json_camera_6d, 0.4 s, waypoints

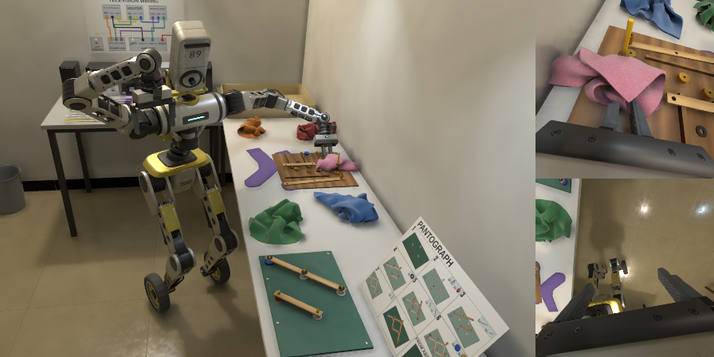R -360 -168 1387, -5 86 51, -79 28 -55, 110. L 294 -94 2107, 10 96 -27, -98 5 -17, 18. Base. Camera 999, 5 -86 -51
{"right": {"position": [-0.360, -0.168, 1.387], "rotation": [0.611, 0.427, -0.666, -0.790, 0.278, -0.546], "gripper": 0.110}, "left": {"position": [0.294, -0.094, 2.107], "rotation": [0.154, -0.283, -0.947, -0.983, 0.049, -0.175], "gripper": 0.018}, "base": [0.000, 0.000, 0.000]}

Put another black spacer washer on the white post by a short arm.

{"right": {"position": [-0.360, -0.167, 1.387], "rotation": [0.611, 0.427, -0.666, -0.790, 0.279, -0.546], "gripper": 0.110}, "left": {"position": [0.286, -0.130, 2.131], "rotation": [0.153, -0.283, -0.947, -0.984, 0.048, -0.174], "gripper": 0.014}, "base": [0.000, 0.000, 0.000]}
